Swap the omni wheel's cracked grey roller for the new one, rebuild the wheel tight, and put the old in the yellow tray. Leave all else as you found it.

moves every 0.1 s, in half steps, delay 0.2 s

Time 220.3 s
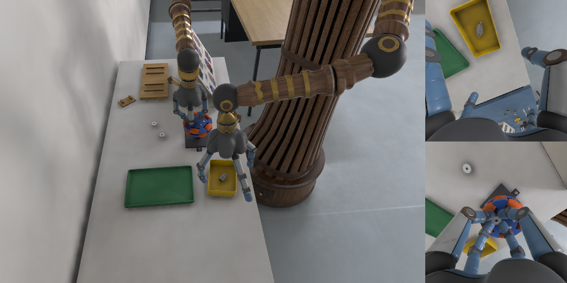C548 R482716474500600499599500486017t500482678i519499677m500519677r482500678e478627578 L517701396506599484592501539148t500584679i646500658m500416679r354500657e613603418

R504496500500604500500
R504496500500602500500
R504496499500604500500e540536492
R504496499500606500500
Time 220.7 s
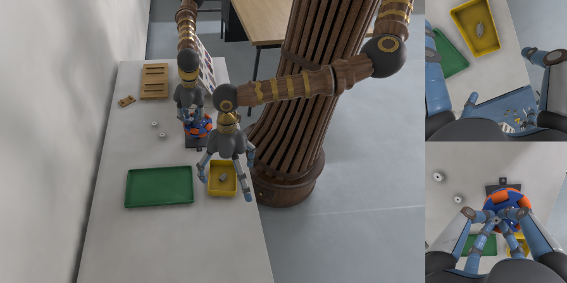C548 R482716474500600499559499419017t500482678i519499677m500519677r482500678e486637579 L517702396506599484592501540148t500584679i646500658m500416679r354500657e613603418

R504496499500608500500
R504496499500608500500e545534488
R502496499501608502500
R502496499501608502500
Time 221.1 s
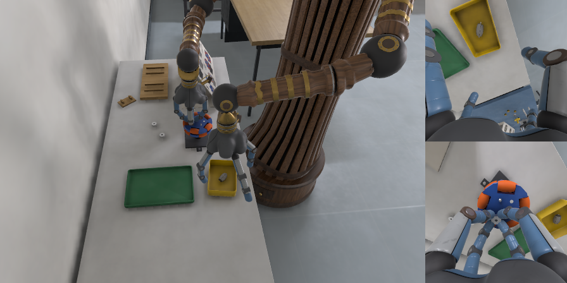C548 R483716474501600500481500402017t500482678i518499677m500519677r482499678e496645578 L517701396506599484592501539148t500584679i646500658m500416679r354500657e613603418

R502496499498608501500t501513493i481504489m497482490r517499490e541526485
R503496501498606501500
R503496501499604503500
R502496499501604502500e532514482
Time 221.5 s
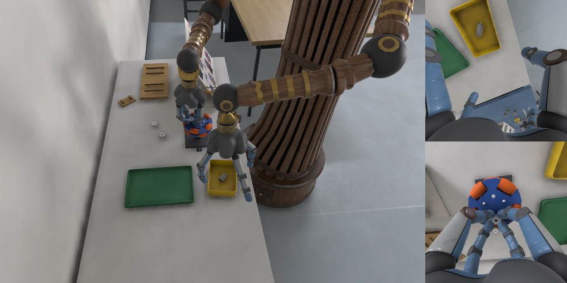C548 R483716474500600500415500447017t500482678i518500677m499519677r481499678e507652576 L517701396506599484592501540148t500584679i646500658m500416679r354500657e613603418

R502496499500604500500t501513493i481501489m499481489r518500489
R501496502498604501500
R503496501499602503500e527510486
R503496501501602502500
